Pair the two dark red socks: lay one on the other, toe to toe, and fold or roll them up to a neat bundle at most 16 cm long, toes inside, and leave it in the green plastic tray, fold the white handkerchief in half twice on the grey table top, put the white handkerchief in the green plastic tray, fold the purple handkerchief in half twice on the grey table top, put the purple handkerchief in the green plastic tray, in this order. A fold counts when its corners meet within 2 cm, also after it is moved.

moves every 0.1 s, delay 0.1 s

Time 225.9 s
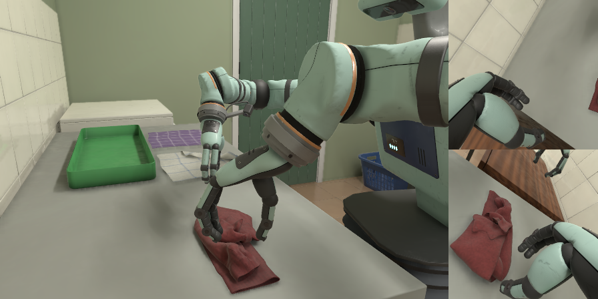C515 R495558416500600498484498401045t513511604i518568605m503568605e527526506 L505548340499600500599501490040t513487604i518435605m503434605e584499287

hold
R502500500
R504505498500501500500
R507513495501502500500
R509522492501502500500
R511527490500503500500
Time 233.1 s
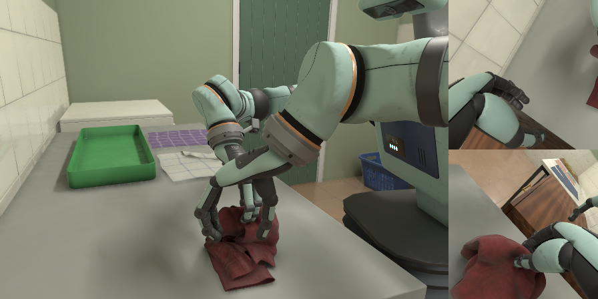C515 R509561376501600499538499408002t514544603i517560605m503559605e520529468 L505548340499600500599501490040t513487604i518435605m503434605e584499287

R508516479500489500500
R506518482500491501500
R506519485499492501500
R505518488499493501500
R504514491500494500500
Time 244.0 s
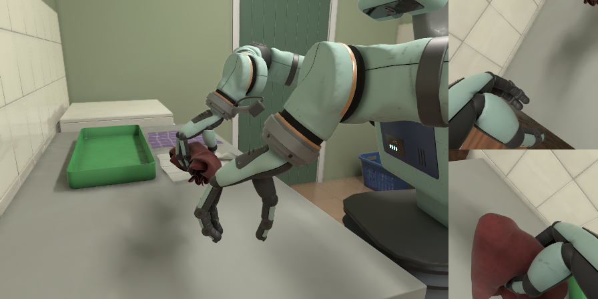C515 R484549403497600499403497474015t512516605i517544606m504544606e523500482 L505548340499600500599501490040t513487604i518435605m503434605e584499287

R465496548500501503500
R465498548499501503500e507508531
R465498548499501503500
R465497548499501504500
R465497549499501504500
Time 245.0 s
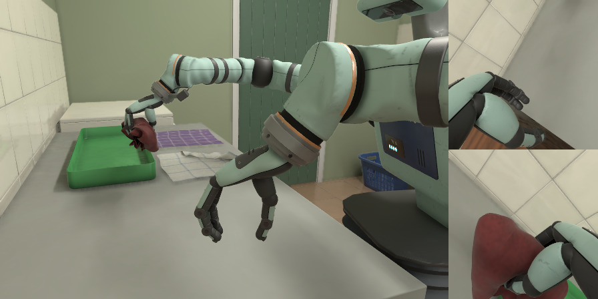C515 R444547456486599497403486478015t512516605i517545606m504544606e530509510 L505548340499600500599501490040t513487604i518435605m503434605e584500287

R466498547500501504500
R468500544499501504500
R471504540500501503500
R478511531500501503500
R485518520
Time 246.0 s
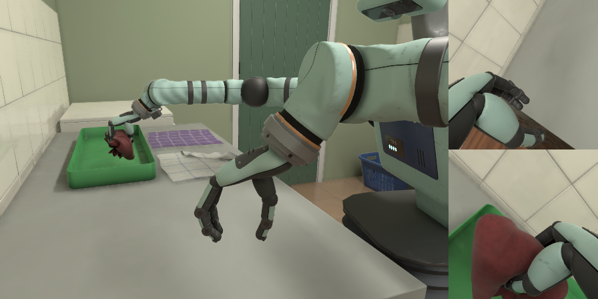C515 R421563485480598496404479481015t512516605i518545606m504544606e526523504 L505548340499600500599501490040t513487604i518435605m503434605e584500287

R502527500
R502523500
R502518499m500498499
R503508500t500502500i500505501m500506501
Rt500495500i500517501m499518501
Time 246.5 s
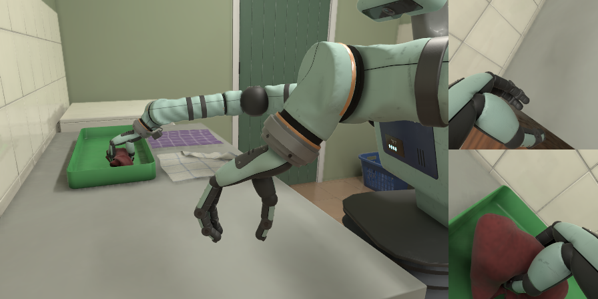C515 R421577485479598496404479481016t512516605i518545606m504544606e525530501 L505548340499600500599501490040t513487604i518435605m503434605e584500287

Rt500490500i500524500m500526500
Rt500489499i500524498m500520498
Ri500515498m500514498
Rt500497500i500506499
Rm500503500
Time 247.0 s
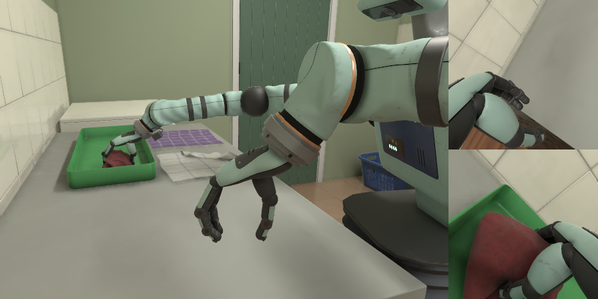C515 R421577485479598496404479481054t512506604i518573605m503571605e525530501 L505548340499600500599501490040t513487604i518435605m503434605e584500287

hold
R503497499
R504496499t501499500
R504497499t501503500i500498500m500499500
Rt501508500i500495500m500497500
Rt501512499i500492499m500496499
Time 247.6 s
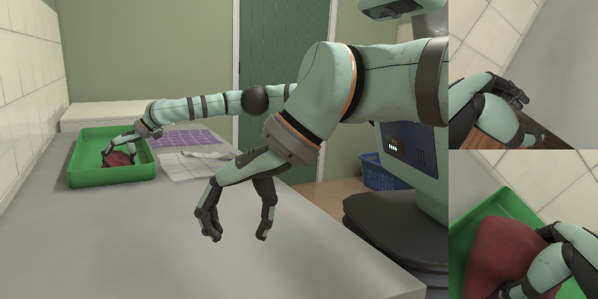C515 R422576485479598496404479481055t513505605i518573605m503573605e526530502 L505548340499600500599501490040t513487604i518435605m503434605e584500287

Rt500509499m500495499
R502496500i500495500m500495500
R503488500m500495500
R503480500
R503474500i500499500m500497500
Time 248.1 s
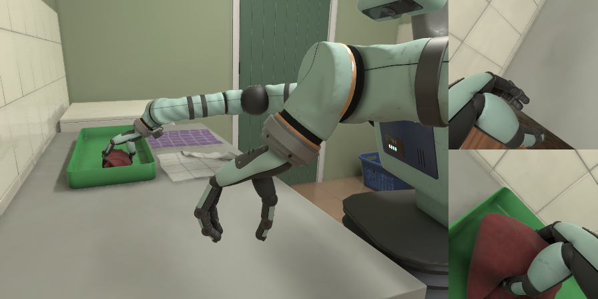C515 R422574485479598496404479481037t513516604i518564605m503566605e526529503 L505548340499600500599501490040t513487604i518435605m503434605e584500287

R503469500t500499500i500499500
R503467499
R505469497500499500500m500499500 L501499502500501500500
R512472493500495499500 L500500505500503499500
R521477487501491498500t500498500i500502500m500502500e506487513 L499500510500505500500
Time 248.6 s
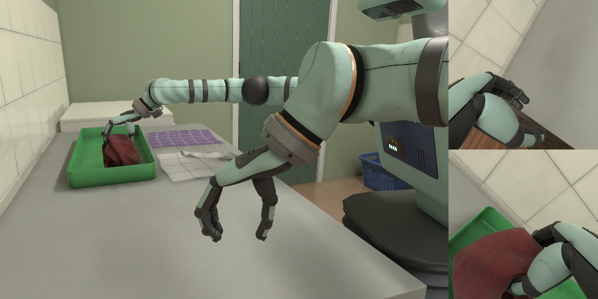C515 R422559484479598496404479480035t513516604i518563605m503563605e526522505 L505548340499600500599501489040t513487604i518435605m503434605e584500287

R533486479501485496500e512489520 L498500517500508500500
R544494471501480495500i500502500 L497501522500511500500e482500506
R551498466502477494500 L496502525500513500500
R554498463503476494500 L496502526500514500500
R555498462504475494500 L496503526500514500500
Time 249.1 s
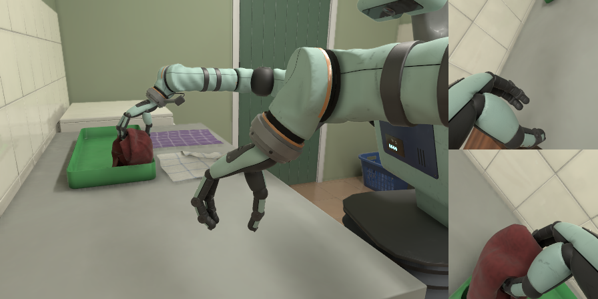C515 R441553472487599494413486452039t513514604i518565605m503565605e533516517 L503549350500600500596500472040t513487604i518435605m503434605e577500289

R556498461504474494500 L496503527501514501500
R556499461504474494500 L497503527501515501500
R556499461504475495500 L497502527500514500500
R556498461505475495500 L496502527500514500500
R555498462506475495500 L496502527501514500500
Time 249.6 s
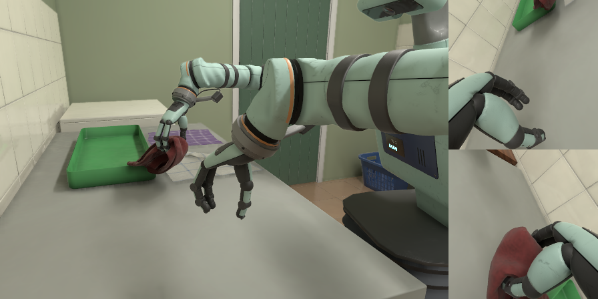C515 R471553451498600500443498418039t513514604i518565605m503565605e537515522 L500552365500600500585500447040t513487604i518435605m503434605e566503294

R555498461506475496500 L496503526501514500500
R554498462505475497500e488495483 L496503525500514501500
R547499467505478498500 L497502522500512501500e482505513
R539499473504482498500 L498501518500509500500e485503512
R530498480503487498500 L499500513500507500500e489503509
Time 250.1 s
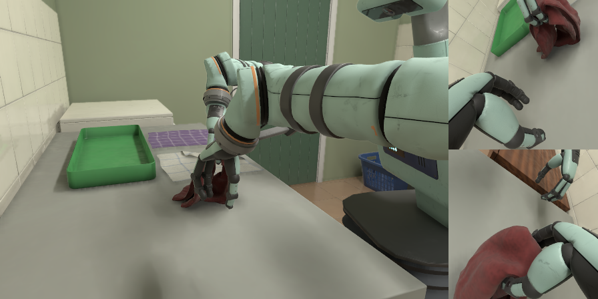C515 R499552431500599511485511402039t513514604i518565605m503565605e532512515 L498554379500600500569500427040t513487604i518435605m503434605e555506301

R520498487502492499500 L499500509501505500500
R510498494
L501498501
R501499500499499500500
hold
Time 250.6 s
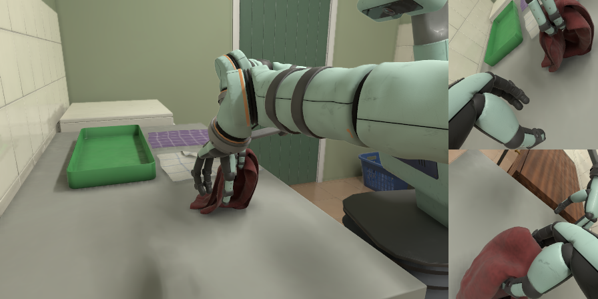C515 R508552425500599514498514401039t513514604i518565605m503565605e530511511 L497554383501600501563500422040t513487604i518435605m503434605e552507303

R501499500500500500500
hold
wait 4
Rt500505500i500495500m500495500
Rm500490500
Ri500495500m500496500
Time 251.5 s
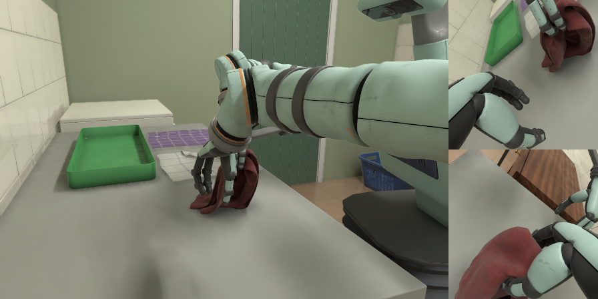C515 R508552425500599514499514401037t513514604i518564605m503564605e530511511 L497554383500600501563500422040t513487604i518435605m503434605e552507303

Rt500503500i500495500m500495500
Rt500503500i500495500
Rt500503500
Rt500503500
Rt499500500
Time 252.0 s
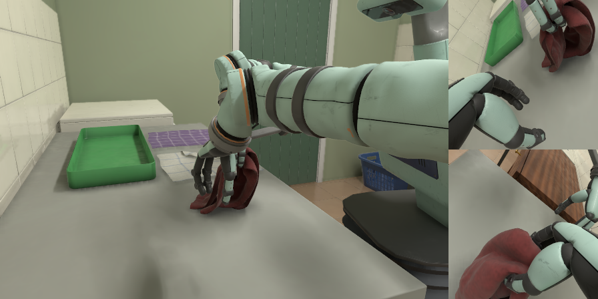C515 R508552425500599514499514401024t513520604i518556605m503556605e530511511 L497554383500600501563500422040t513487604i518435605m503434605e552507303

Rt500510498i500493498m500496499
Rt501520494i499486496m500493498
R501494500500501500500t502522493i499486495m500492497 L502498496499499500500
R502488498499504500500t501512496i500492498m500495499 L504497489499496500500
R503479495498508500500t501503499i500497499 L506496479500493500500
R504469492496511500500t500500501i500499500m500500501 L508495468500490500500
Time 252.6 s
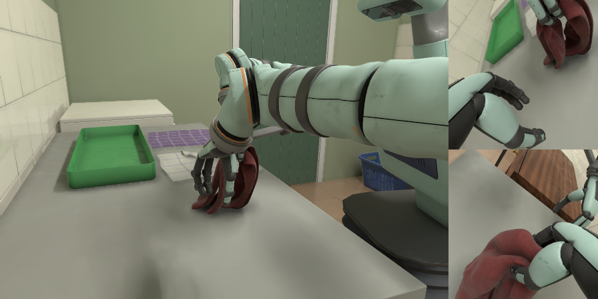C515 R508550425500599513496513401002t513533601i517547603m503549603e530510511 L497554380500600500565500424040t513487604i518435605m503434605e554506302

R504462490496513501500t500498501i500499501m500500501 L509493460500487500500
R504459489496515501500t500497501i500500501 L510493456500485500500
R505460486496517501500t500497501 L510493456499485500500
R508464481496520502500 L510493457499486500500
R511470475497522502500t500498501i500501501m500500501 L509494462499488499500
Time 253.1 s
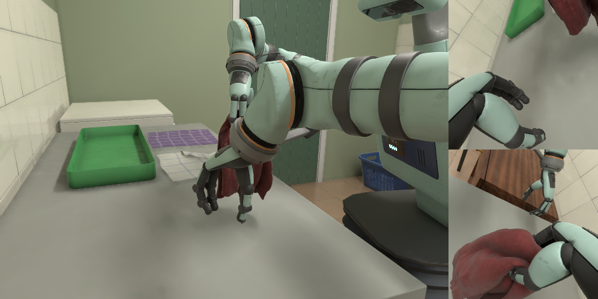C515 R510531418502600506470506405006t513529603i517548604m503549604e532498509 L502551359500600500582500442040t513487604i518435605m503434605e571503291

R513478472498523501500t500498501 L508495469500490499500
R514483470498524501500 L507496474500492500500
R514486469498524501500 L506496477499493500500
R515487468499524501500m500499500 L506496478499493500500
R515487468499524501500 L506496479500493500500
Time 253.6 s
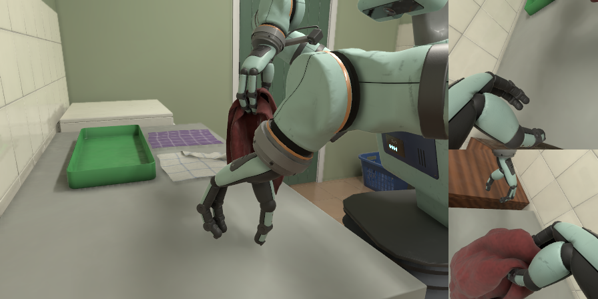C515 R516520402501600502432502427010t513526604i517549605m503549605e533480494 L505549341501600500591500458040t513487604i518435605m503434605e585501286

R515487470498523501500 L507496479500493500500
R515487472498522501500t500501500 L506495480499493500500
R512489477499518501500 L505496484499494500500
R509492483499513501500 L504497489500496500500
R506495490499508500500i500499500 L502497494500498500500
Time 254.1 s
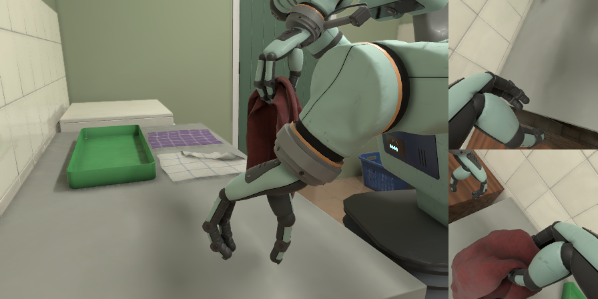C515 R523514386500600500408500460010t513527604i517549605m503549605e542464470 L508548330501600500596500470040t513487604i518435605m503434605e594499285

L501498498
hold
R501498502500500501500
R501498501
hold
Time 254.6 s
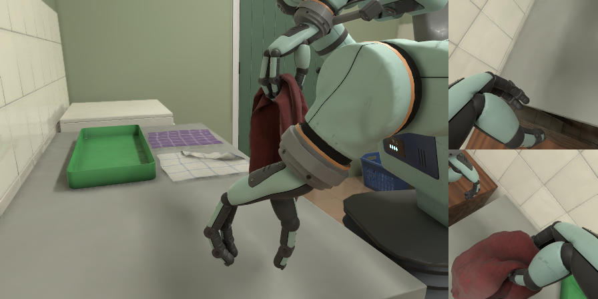C515 R525513383499600500406499467009t513527604i517548605m503548605e545462466 L509548328501600500596499472040t513487604i518435605m503434605e595499285

L501498501
R501499502
R500499503 L500498502
R499499503
R500499502
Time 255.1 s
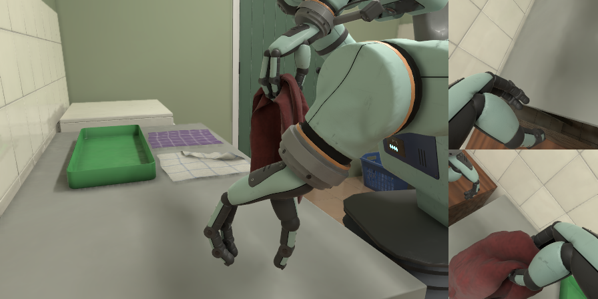C515 R524513383499600500406499467009t513527604i517548605m503548605e545462466 L509548328501600500596499472040t513487604i518435605m503434605e595499285

hold
hold
R501500501
R500507502500501500500
R498516503500502500500
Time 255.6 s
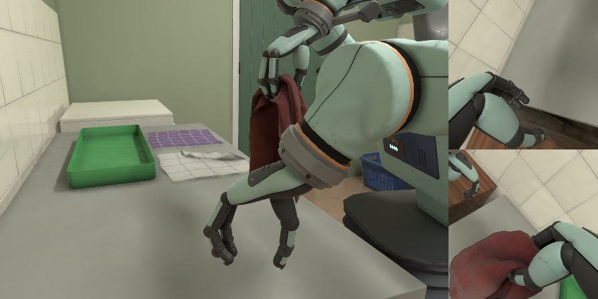C515 R524513383499600500406499467009t513527604i517548605m503548605e544462466 L509548328501600500596500472040t513487604i518435605m503434605e595499285

R495525504500502500500
R493533506500503500500
R490535509500504500500
R487533512500504500500
R484531515500505500500
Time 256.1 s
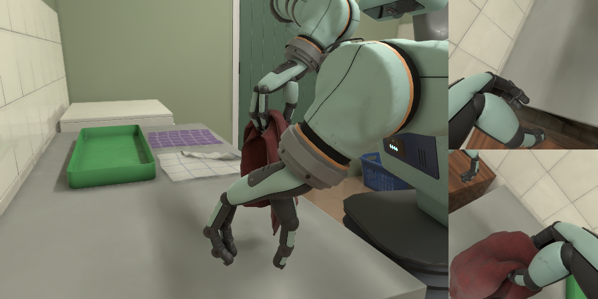C515 R520529386499600500404499472009t513527604i517548605m503548605e540467466 L508548328501600500596499472040t513487604i518435605m503434605e595499285

R481529518500505500500
R480527520499505500500
R480526521500504500500
R481525521500503500500
R482523521500503500500
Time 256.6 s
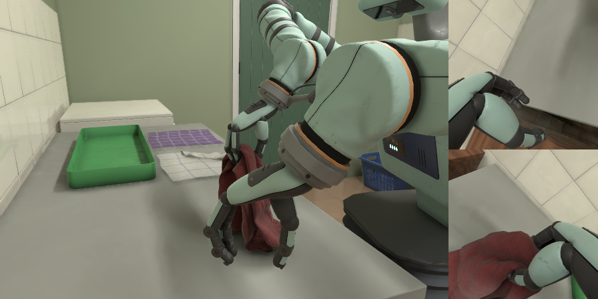C515 R510545395500600500402500480009t513527604i517548605m503548605e533476471 L508548328501600500596500472040t513487604i518435605m503434605e595499285

R482521522500503501500
R483520522
R483520522500501500500
R483520523500502500500
R483520523
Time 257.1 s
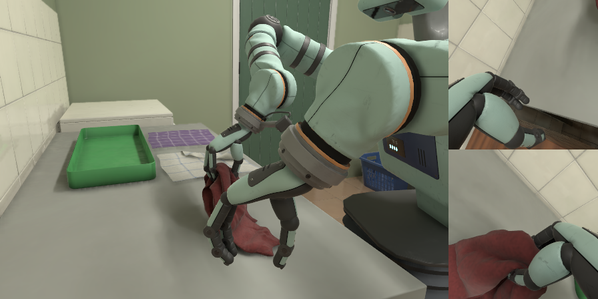C515 R499558406500600500401500484009t513527604i517548605m503548605e528485479 L509548328501600500596500472040t513487604i518435605m503434605e595499285

R483520523500501500500
R484519523500502500500
R485519524
R487518524
R488516523
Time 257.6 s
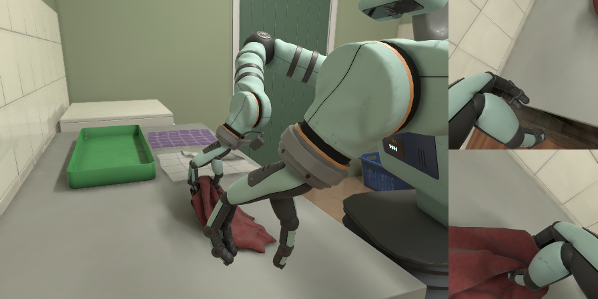C515 R490570419500600500401500487009t513527604i517548605m503548605e526494489 L508548328501600500596500472040t513487604i518435605m503434605e595499285

R491514519
R493510516
R497504509
R500501503
R501499501
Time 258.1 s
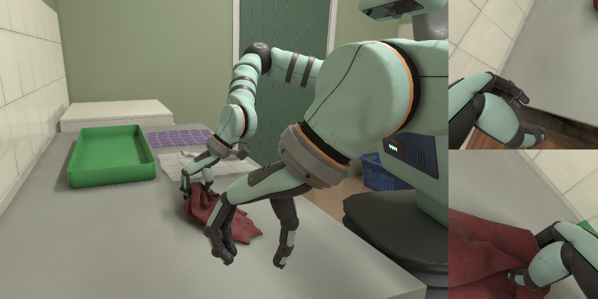C515 R485577428500600500401500487009t513527604i517548605m503548605e526500496 L508548328501600500596499472040t513487604i518435605m503434605e595499285

hold
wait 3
Rt500494502i501507502m500507502
Rt500478502i501524503m500520503
Rt500468499i500533500m500537500
Rt500470497i500532496
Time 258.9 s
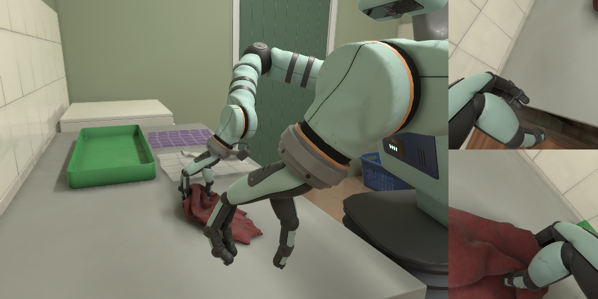C515 R485577428500600500401500487035t512514607i518564609m503561608e526500496 L509548328501600500596499472040t513487604i518435605m503434605e595499285

hold
Rm500510498
hold
hold
hold
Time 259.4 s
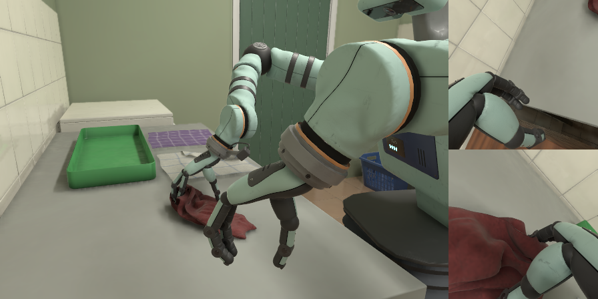C515 R485577428500600500401500487081t512490603i518586605m503589605e526500496 L509548328501600500596499472040t513487604i518435605m503434605e595499285

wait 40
R501498501 L501498502
R501493501 L501498506500501500500
R501486501 L501498511500503500500
R501481501e504487500 L501498515500505500500
R501478501 L501498517500505500500
R501476501 L502499521500506500500
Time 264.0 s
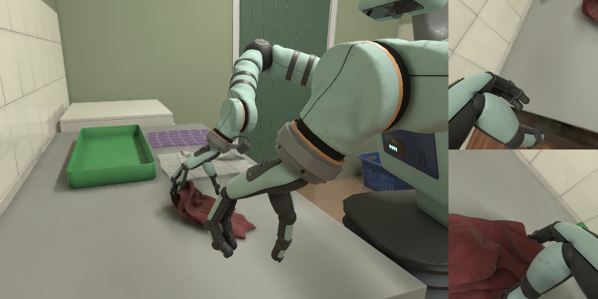C515 R485573428500600500401500487081t512490603i518586605m503590605e527496496 L508548332501600500595499468040t513487604i518435605m503434605e593499285

R501474501 L502500525500507501500
R501469501 L503502532500508501500
R501464502 L504503538500510500500e476501505
R501466508500496500500 L504504542500511500500
R501472517500491500500 L504504544500511500500
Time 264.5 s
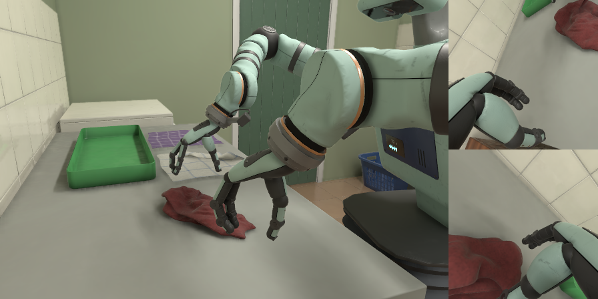C515 R485557428500600500401500487081t512490603i518586605m503590605e531488498 L509549347500600500589500455040t513487604i518435605m503434605e585500287

R500482529500485500500 L504505543500510500500
R498491540500480500500 L504506540500509500500
R498496544500477500500 L504506539500509500500
R499497545500477500500 L504505538501509500500
R499497544500477500500 L504506537501509500500
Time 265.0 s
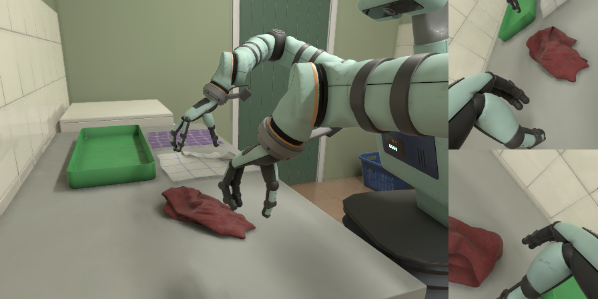C515 R484549444500600500409500458081t512490603i518586605m503590605e542490518 L511553369501600499579499439040t513487604i518435605m503434605e568503292

R499496543500476500500 L505506537500509500500e470504519
R499496540500478500500 L504505534500508500500e473503519
R499497535501481500500 L503504530501507500500e477505518
R500497527501485501500 L503503523501506500500
R500498518501489500500 L503502515500504500500
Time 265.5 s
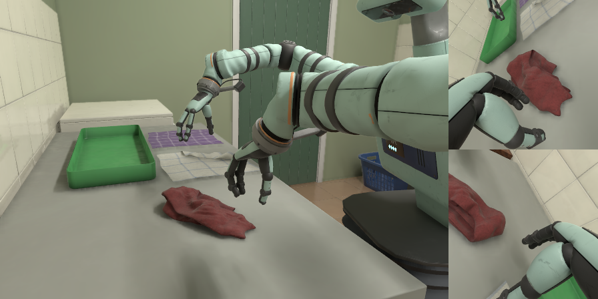C515 R483548467500600500434500425081t512490603i518586605m503590605e553497532 L513557389501600500568499427040t513487604i518435605m503434605e553505302

R501498509501494500500 L502501507500502501500
hold
R501499499500500500500
hold
hold
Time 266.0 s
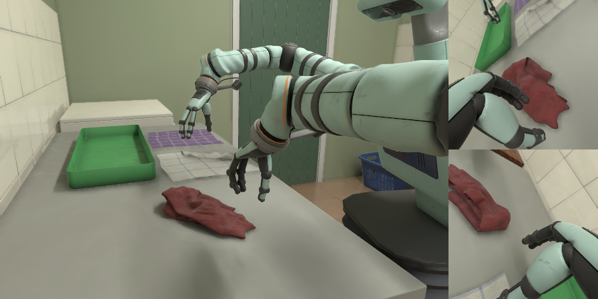C515 R482548472499600500442500419081t512490603i518586605m503590605e555499534 L513558393500600500565500424040t513487604i518435605m503434605e550506305

hold
hold
R502498498 L501499498
hold
hold
hold
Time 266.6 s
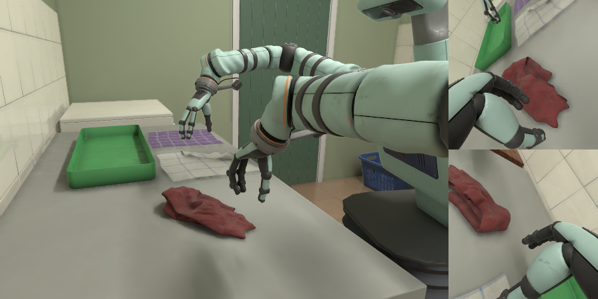C515 R483548472500600500441500419081t512490603i518586605m503590605e555499534 L513558393500600500565500424040t513487604i518435605m503434605e550506305

L499503504500498500500t500499500i500501500m500501500
L496508509501497500500
L492514515501495500500
L489519519500492501500
L489522520500492501500
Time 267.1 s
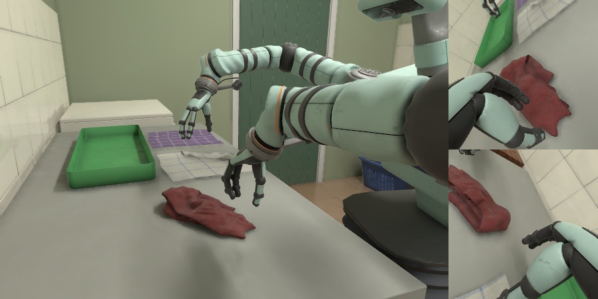C515 R483548472500600500441500419081t512490603i518586605m503590605e555499534 L510563398501600500570500429038t513486604i518435605m503435605e546509308

L490522519501493501500
L493520514501494501500
L496517508
L499515504500498501500
R501498499 L500515502
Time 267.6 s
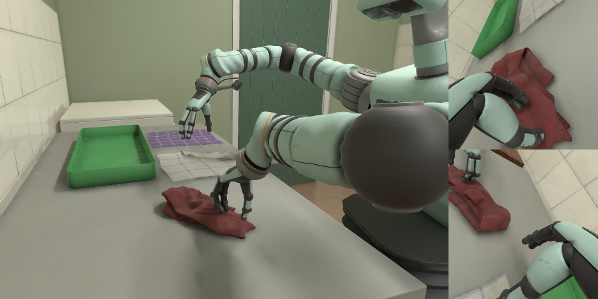C515 R483548472500600500441500419081t512490603i518586605m503590605e555499534 L505575405500600501577500436038t513486604i518435605m503435605e538517318

L500514501
L501512500501500500500
L502506499
L502504499
hold
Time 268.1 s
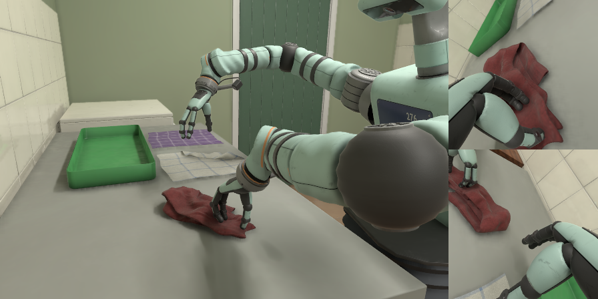C515 R483548472499600500441500419081t512490603i518586605m503590605e555498534 L505580406499600502578502437038t512485604i517435605m503435605e538522319

hold
Lm500500501
Lt500496500i500505500m500504501
hold
Lm500505500
Lt500496500i500505500m500505500
Lt500496500m500505500
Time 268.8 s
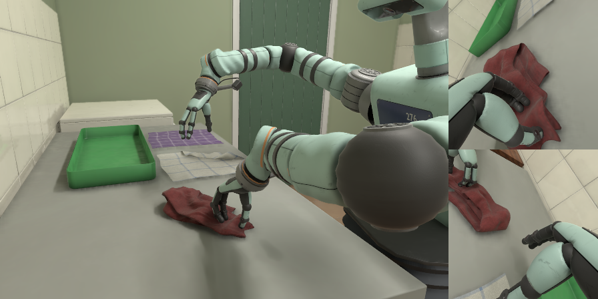C515 R483548472500600500441500419081t512490603i518586605m503590605e555499534 L505580406498600502578502437032t512483604i517439605m503439605e538522319

Li500505500m500505500
L502504498t500496500i501504500m500505500
Lt500496500i501504500
Lt500496500i500504500m500504500
Lt500495500i500504500m500504500
